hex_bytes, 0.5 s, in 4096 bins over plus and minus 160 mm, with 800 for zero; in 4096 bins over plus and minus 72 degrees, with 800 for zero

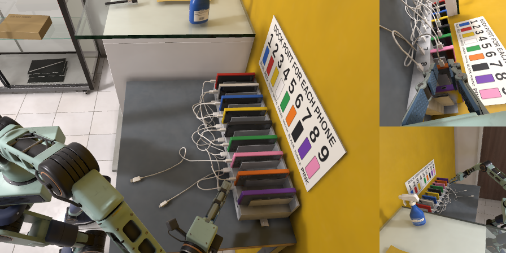R 128 703 309, 48 8 87, 1 -100 9, 25. Base. Camera 802, 3 79 61, 100 -4 0

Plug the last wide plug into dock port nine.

A5C961741B06737880D19800800800
